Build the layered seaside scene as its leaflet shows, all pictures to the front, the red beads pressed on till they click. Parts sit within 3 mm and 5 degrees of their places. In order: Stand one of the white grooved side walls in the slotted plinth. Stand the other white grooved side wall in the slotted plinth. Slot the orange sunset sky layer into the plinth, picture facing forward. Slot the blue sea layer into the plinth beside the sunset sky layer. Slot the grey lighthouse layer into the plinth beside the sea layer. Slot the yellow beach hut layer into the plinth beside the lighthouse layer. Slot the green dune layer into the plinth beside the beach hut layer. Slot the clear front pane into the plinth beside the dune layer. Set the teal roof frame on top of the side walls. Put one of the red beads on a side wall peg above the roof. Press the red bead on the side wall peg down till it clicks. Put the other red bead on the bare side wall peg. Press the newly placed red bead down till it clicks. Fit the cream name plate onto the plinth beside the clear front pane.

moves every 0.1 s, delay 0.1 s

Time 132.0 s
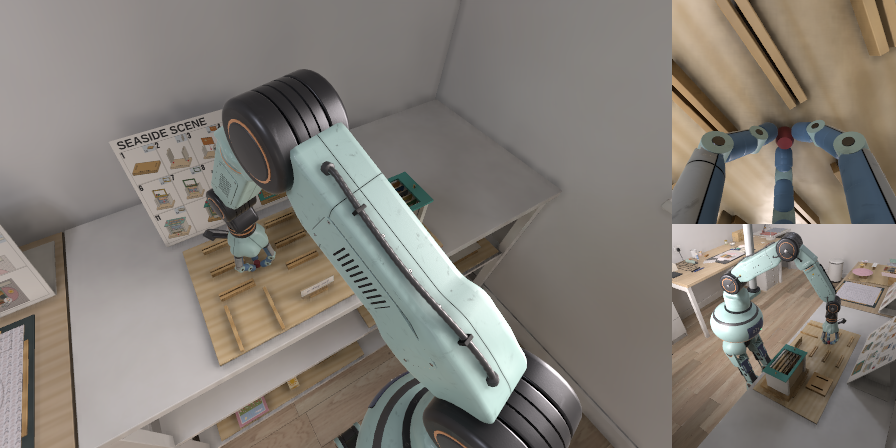C552 R450683358500600500556500583016t500485646i514509647m486508647e488552319 E470552

Rt500502499i497498498m503498498
Rt500505497i493496496m507496496
R500498500t500508495i489494493m511494493
R500490500
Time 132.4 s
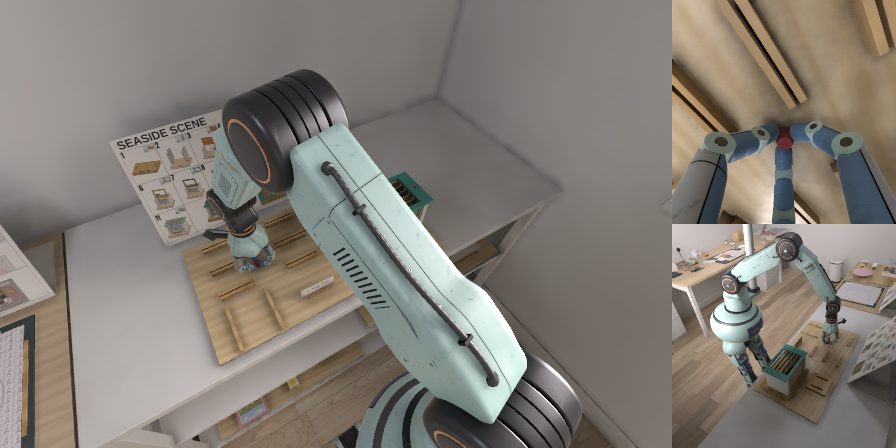C552 R450683358500600500556500583013t500486647i513508646m487507647e488552319 E470552

R500480500
R500464500i490495495
R501451499
R502442500m510494494
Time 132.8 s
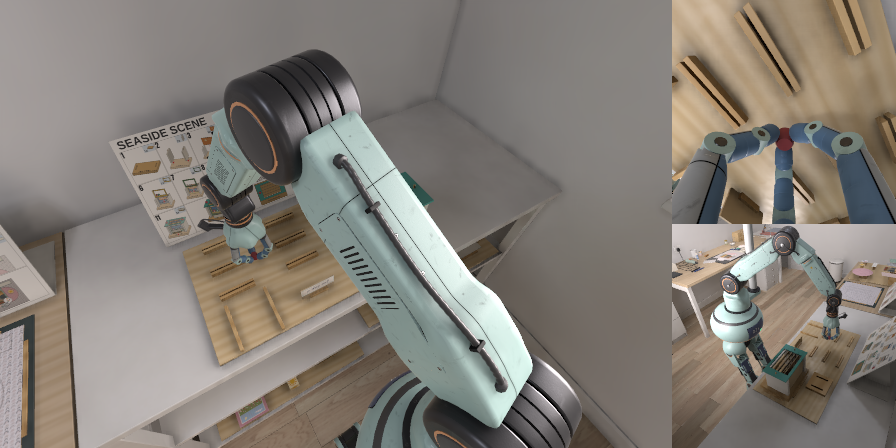C552 R450671358500600500556500583012t500487646i513507646m487507646e491546317 E470552

R505440501499499500500
R514443505499498500500
R526448510500496499500
R540461515500494499500
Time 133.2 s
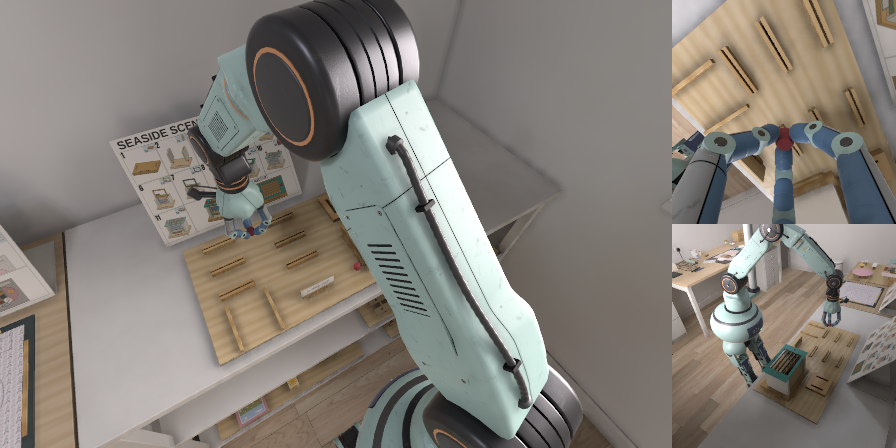C552 R454645359500600500554500584012t500486646i513507646m487507646e500532309 E470552

R550474519499492500500
R555488521499492500500
R558496521500491499500
R558500521500491499500
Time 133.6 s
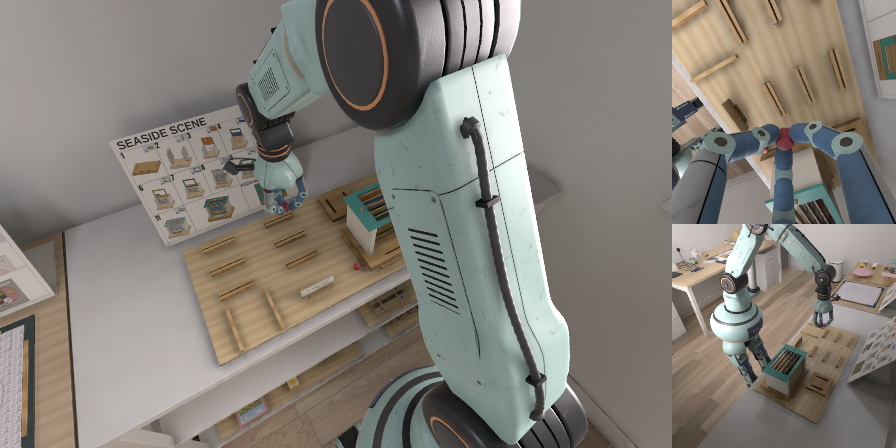C552 R476636367499600499543501590012t500486646i513507646m487507646e513523307 E470552

R558500522500491499500
R559501522500491499500
R558501521501491499500
R558501521501491499500
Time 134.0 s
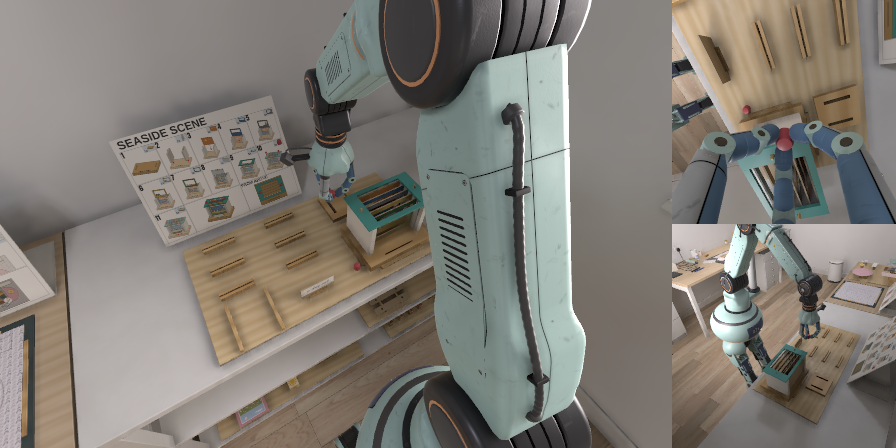C552 R502636377499600499530501595012t500486646i513507646m487507646e523522310 E470552

R558500521500491499500
R559500521500491499500
R558501521500491499500
R557501521500491499500
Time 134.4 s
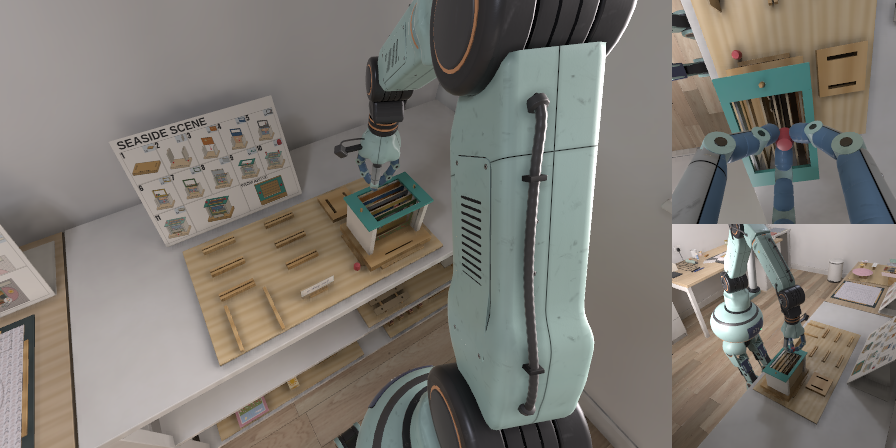C552 R525636384499600499519501598012t500486646i513507646m487507646e533523314 E470552

R555501520500492499500
R543505516501494499500
R530510512501495499500
R516513506
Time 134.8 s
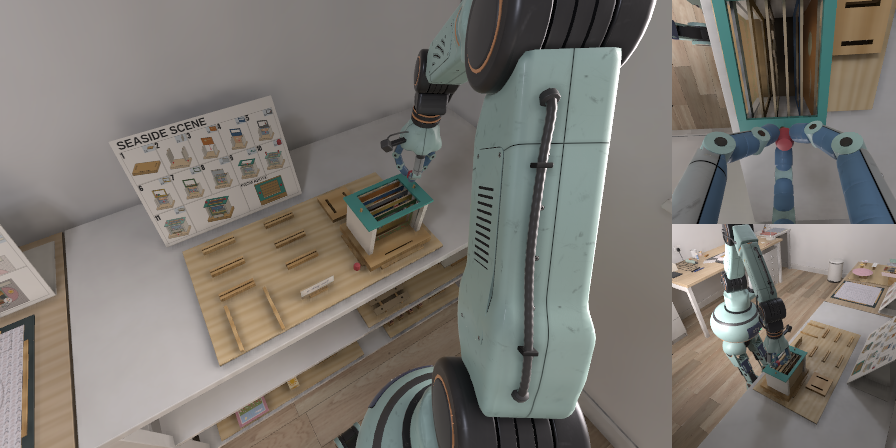C552 R549637393500600500506500600012t500486646i513507646m487507646e542527320 E470552

R506514503500499500500i490496495
R501510500
R500504500
R500500500
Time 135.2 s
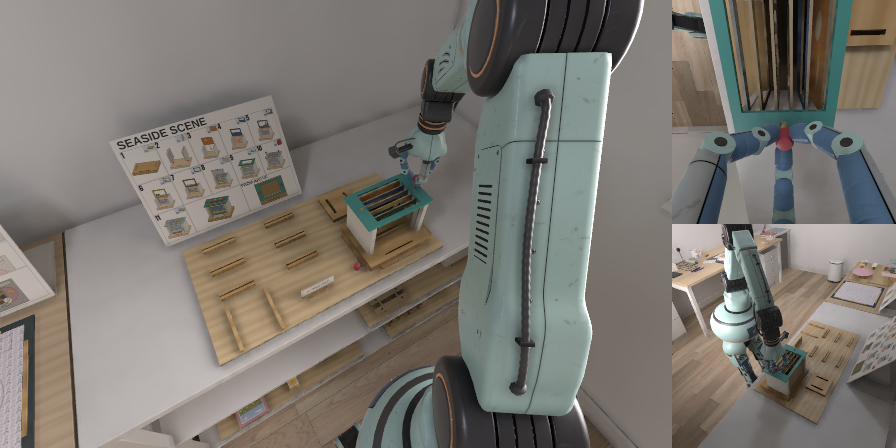C552 R552642394500600499504501600012t500487646i512508646m487507646e545530324 E470552

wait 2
R500501500499500501500
R500503500498500502500
R500504500497500503500
R500504500497500503500
